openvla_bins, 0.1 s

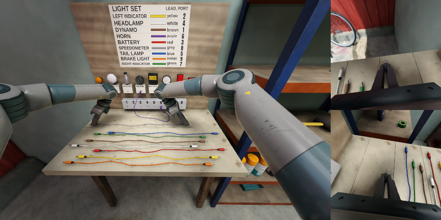R 132 83 701, 57 70 42, 0 51 -86, 10. L -452 82 700, -57 71 41, -1 -51 86, 11. Base. Camera 448, 0 -86 -51

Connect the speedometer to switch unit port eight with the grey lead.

126 120 123 128 127 127 0 130 119 123 128 129 128 1 128 128 128
